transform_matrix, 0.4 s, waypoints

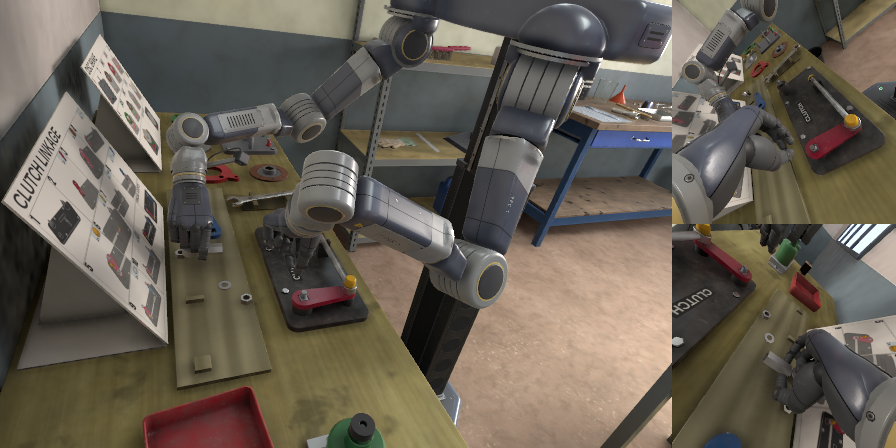R 571 16 26, 1 9 -100, 5 99 9, 8, tips 18 31 106, 18 62 108, 6 45 62, -10 42 56, -22 42 51. L 436 185 113, -1 -2 -100, 1 100 -2, 3, tips 15 -38 125, 24 -56 125, 7 -56 125, -10 -40 66, -22 -40 59. Base. Camera 632 694 527, -38 -77 -51, -92 36 15
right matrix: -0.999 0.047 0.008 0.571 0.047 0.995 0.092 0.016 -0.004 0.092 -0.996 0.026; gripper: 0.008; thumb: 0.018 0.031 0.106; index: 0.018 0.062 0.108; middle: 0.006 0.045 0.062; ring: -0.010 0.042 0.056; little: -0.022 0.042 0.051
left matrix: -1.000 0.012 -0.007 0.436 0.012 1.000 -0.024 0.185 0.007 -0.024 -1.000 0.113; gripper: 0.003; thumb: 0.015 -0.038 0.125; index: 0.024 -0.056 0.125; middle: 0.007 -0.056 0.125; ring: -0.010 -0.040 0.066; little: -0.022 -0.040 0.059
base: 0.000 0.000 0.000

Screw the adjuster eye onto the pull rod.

right matrix: -0.857 0.510 0.075 0.562 0.514 0.854 0.077 0.008 -0.025 0.105 -0.994 0.094; gripper: 0.000; thumb: 0.018 0.035 0.104; index: 0.019 0.055 0.105; middle: 0.006 0.044 0.063; ring: -0.010 0.042 0.057; little: -0.021 0.041 0.052
left matrix: -1.000 0.012 -0.008 0.436 0.012 1.000 -0.023 0.185 0.007 -0.023 -1.000 0.113; middle: 0.007 -0.057 0.125; little: -0.021 -0.040 0.059
